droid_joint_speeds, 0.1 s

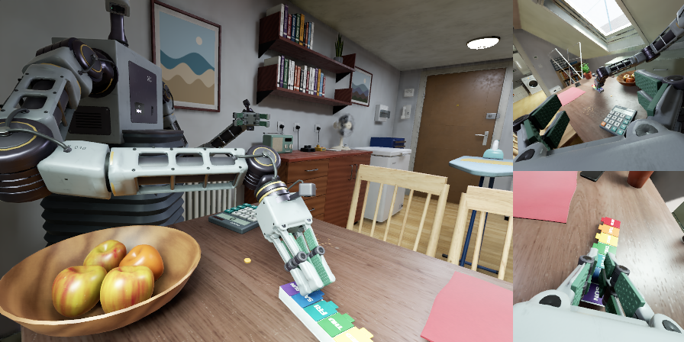R joints 20 53 -29 96 7 -82 84, 622 -547 56, 41 -63 -66, -85 -53 -2, 13. L joints 13 19 -1 118 -80 79 -49, 495 80 321, 8 -99 -7, -100 -8 0, 112. Torso joints 304. Camera 524 -910 291, 0 99 -17, 100 1 4

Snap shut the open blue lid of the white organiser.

[-0.01, -0.07, -0.04, -0.08, -0.06, 0.05, 0.03, 0.88, 0.01, 0.00, -0.01, -0.02, 0.00, 0.00, 0.00, 0.00, -0.001]
